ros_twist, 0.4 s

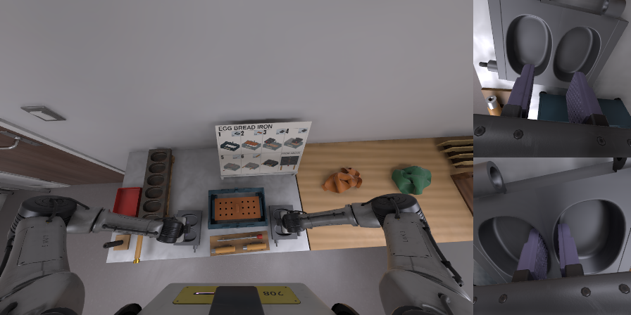R 202 -243 22, 0 0 -100, -100 -2 0, 17. L 175 250 97, 0 0 -100, 100 -1 0, 40. Base. Head 0 69. Camera 216 0 916, 36 0 -93, 0 -100 0

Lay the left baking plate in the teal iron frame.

right_twist: {linear: {x: 0.000, y: 0.000, z: 0.022}, angular: {x: 0.00, y: 0.00, z: 0.00}}
right_gripper: {position: 0.000}
left_twist: {linear: {x: 0.000, y: 0.000, z: 0.000}, angular: {x: 0.00, y: 0.00, z: 0.00}}
left_gripper: {position: 0.040}
cmd_vel: {linear: {x: 0.000, y: 0.000}, angular: {z: 0.000}}
head: {pan: 0.00, tilt: 0.00}
